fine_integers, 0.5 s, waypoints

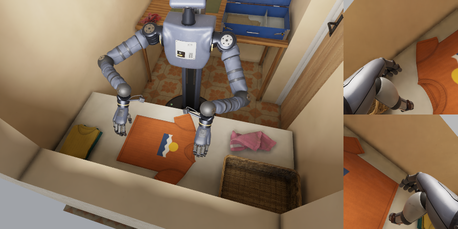R 613 -219 149, 4 0 -100, 100 -1 4, 70, tips 15 5 124, 21 89 125, 4 89 125, -12 90 122, -28 92 108. L 625 186 146, -1 0 -100, -100 1 1, 79, tips 15 1 125, 21 -93 126, 4 -93 125, -12 -93 121, -27 -95 107. Base. Camera 1087 228 1110, -53 -20 -82, -27 96 -6
61278,-21935,14935,22109,21954,429,6969,1504,453,12427,2081,8920,12546,419,8923,12522,-1217,9000,12157,-2776,9196,10825,62462,18640,14646,22098,-22262,-119,7905,1518,113,12457,2089,-9292,12558,413,-9292,12540,-1232,-9349,12150,-2750,-9496,10704,0,0,0

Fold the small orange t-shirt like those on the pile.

65854,-23011,8340,22276,22190,11,6963,1518,422,12427,2075,8902,12547,417,8862,12520,-1221,8982,12157,-2774,9211,10852,66134,14584,8299,22113,-22280,-58,6769,1516,-900,12507,2089,-8591,12551,414,-8929,12539,-1231,-9000,12149,-2744,-9132,10829,0,0,-2
